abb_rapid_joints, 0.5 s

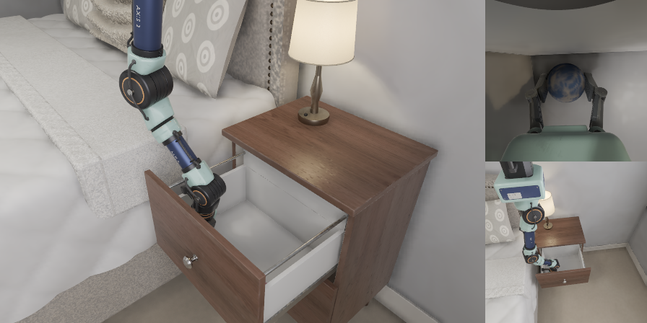R joints 70 -21 59 8 -58 -165, 24 15 486, 0 35 -94, 100 0 0, 60. Torso joints 267. Base. Camera -398 -702 1309, 53 63 -56, 76 -65 0
MoveAbsJ [70.0,-20.7,59.4,7.9,-58.1,-165.1], vmax, fine, tool0;
g_MoveTo 59.9;
Set_torso [266.9];
Set_base [0.0,0.0,0.0];

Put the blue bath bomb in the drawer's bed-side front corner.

MoveAbsJ [69.7,-22.7,63.6,7.9,-60.3,-164.5], vmax, fine, tool0;
g_MoveTo 71.1;
Set_base [0.0,-0.1,0.0];
